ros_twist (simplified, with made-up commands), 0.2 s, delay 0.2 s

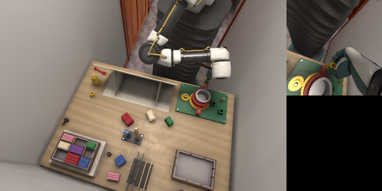R 239 -261 138, 1 -10 -100, -13 99 -10, 20, tips 15 29 124, 24 64 126, 7 64 125, -10 43 56, -22 42 51. Base. Camera 229 -874 953, -25 36 -90, 83 56 -1

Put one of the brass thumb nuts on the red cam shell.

twist: {linear: {x: 0.000, y: 0.001, z: -0.027}, angular: {x: 0.00, y: 0.00, z: 0.00}}
gripper: {position: 0.005}
thumb: {thumb_x: -0.005, thumb_y: -0.004, thumb_z: 0.000}
index: {index_x: 0.000, index_y: 0.000, index_z: 0.000}
middle: {middle_x: 0.000, middle_y: 0.000, middle_z: 0.000}
ring: {ring_x: 0.000, ring_y: 0.000, ring_z: 0.000}
little: {little_x: 0.000, little_y: 0.000, little_z: 0.000}
cmd_vel: {linear: {x: 0.000, y: 0.000}, angular: {z: 0.00}}
